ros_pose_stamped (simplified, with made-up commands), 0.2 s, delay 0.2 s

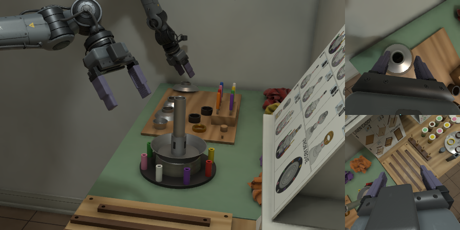R 371 -335 1197, 56 -32 -77, -50 -87 0, 94. L 346 700 929, 44 28 -85, 71 -69 13, 66. Camera 635 -1253 1561, -16 91 -39, 98 19 2
right_pose: {position: {x: 0.3707, y: -0.3352, z: 1.1970}, orientation: {x: 0.907, y: -0.244, z: 0.331, w: 0.089}}
right_gripper: {position: 0.0940}
left_pose: {position: {x: 0.3460, y: 0.7000, z: 0.9294}, orientation: {x: -0.881, y: -0.389, z: -0.266, w: 0.043}}
left_gripper: {position: 0.0657}

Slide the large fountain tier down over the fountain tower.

right_pose: {position: {x: 0.3707, y: -0.3355, z: 1.1970}, orientation: {x: 0.907, y: -0.244, z: 0.331, w: 0.089}}
left_pose: {position: {x: 0.3447, y: 0.7088, z: 0.9257}, orientation: {x: -0.881, y: -0.387, z: -0.267, w: 0.045}}
